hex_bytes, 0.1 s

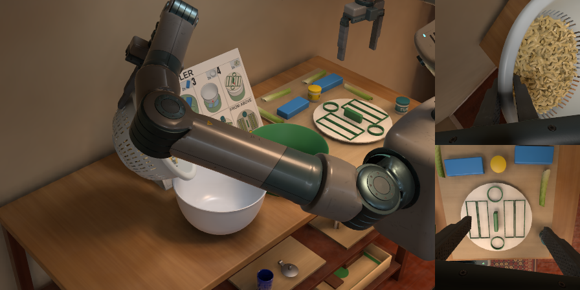R 464 922 1790, 0 100 0, 84 0 54, 128. L -203 805 1263, -49 87 -5, 86 50 9, 21. Base. Camera 1172, 1 59 81, 100 -2 0

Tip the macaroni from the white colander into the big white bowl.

80080080080080080000082C87B76B8C0835839FF0800800800
